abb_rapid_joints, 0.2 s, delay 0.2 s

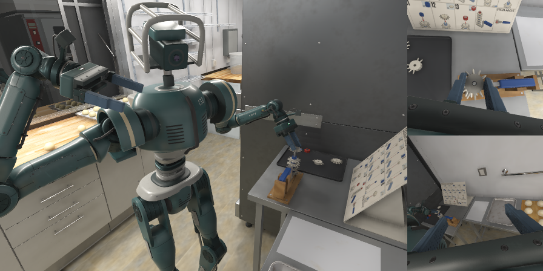R joints 43 78 42 134 -52 87 31, 230 -243 553, 67 64 -37, 67 -74 -8, 110. L joints -39 32 61 131 -112 82 -14, 280 487 168, 60 -1 -80, -2 -100 0, 34. Torso joints 488. Base. Camera 721 -463 677, -68 60 -41, 68 73 -5
T_ROB_R: MoveAbsJ [42.7,77.7,42.3,134.3,-52.2,87.0,31.3], vmax, fine, tool0;
T_ROB_R: g_MoveTo 110.0;
T_ROB_L: MoveAbsJ [-39.1,32.1,61.4,130.9,-112.0,82.3,-13.5], vmax, fine, tool0;
T_ROB_L: g_MoveTo 33.8;
Set_torso [487.6];
Set_base [0.0,0.0,0.0];

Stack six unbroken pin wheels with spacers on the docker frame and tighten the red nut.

T_ROB_L: MoveAbsJ [-39.3,29.3,57.5,129.2,-115.1,78.5,-16.5], vmax, fine, tool0;
T_ROB_L: g_MoveTo 0.0;
Set_base [-0.1,0.0,0.0];
